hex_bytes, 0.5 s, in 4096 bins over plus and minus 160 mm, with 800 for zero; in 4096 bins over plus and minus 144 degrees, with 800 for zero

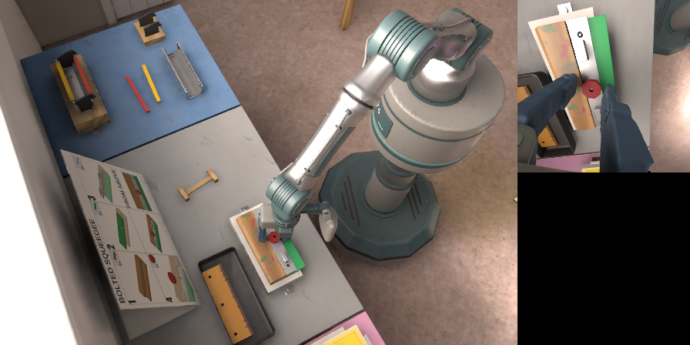R 74 1193 447, 0 100 -1, 100 0 0, 42. Base. Camera 2111, 1 88 47, 100 -1 0

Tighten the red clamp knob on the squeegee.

8E378280E7FB7FD49E874800800800
